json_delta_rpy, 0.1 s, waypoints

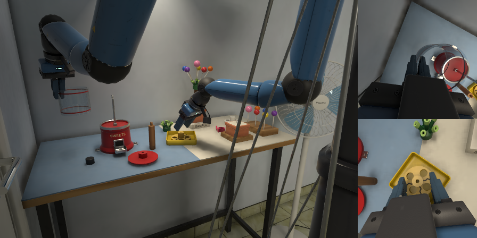R 541 -157 71, 58 8 -81, 13 -99 0, 52. L 687 279 239, 36 1 -93, 3 -100 0, 7. Camera -177 426 373, 75 -59 -28, -62 -79 -1

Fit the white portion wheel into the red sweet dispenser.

{"right": {"position": {"x": -1.0, "y": -21.5, "z": 20.8}, "rotation": {"roll": 0.0, "pitch": 0.0, "yaw": -4.3}}, "left": {"position": {"x": 0.4, "y": -0.1, "z": 0.5}, "rotation": {"roll": -0.1, "pitch": 0.0, "yaw": 0.0}, "grip": 0.00}}
